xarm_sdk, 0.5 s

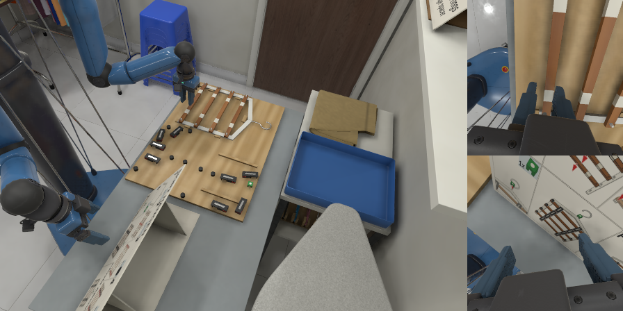R 366 -275 136, 33 29 -90, 75 -66 6, 94. L 339 345 68, 0 1 -100, 100 -9 0, 26. Base. Camera 770 -510 920, -14 60 -78, 94 33 8
right.set_servo_cartesian([365.7, -275.3, 135.7, 176.2, -25.5, 50.3])
right.set_gripper_position(850)
left.set_servo_cartesian([339.4, 345.4, 67.8, 180.0, -0.3, 84.7])
left.set_gripper_position(234)
base.move(0.0, 0.0, 0.0)

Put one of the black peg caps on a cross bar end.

right.set_servo_cartesian([365.5, -275.6, 135.8, 176.2, -25.6, 50.4])
left.set_servo_cartesian([317.3, 231.0, 63.3, 180.1, 0.1, 71.8])
base.move(0.0, -0.1, 0.0)
